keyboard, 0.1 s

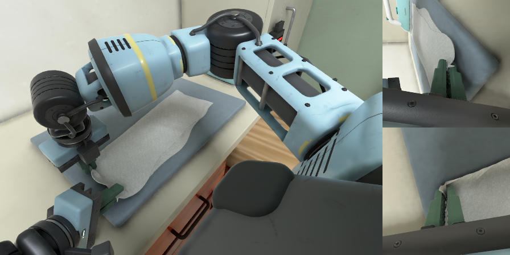R -240 374 309, -15 97 17, 59 -5 81, 6. L -155 369 237, 32 42 85, -26 90 -35, 3. Head -52 40. Camera 1299, 0 64 77, 100 0 0

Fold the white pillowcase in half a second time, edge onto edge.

R> a1 r16 w3 k3 j3 x1 L> a1 r13 w2 k1 j1 z3
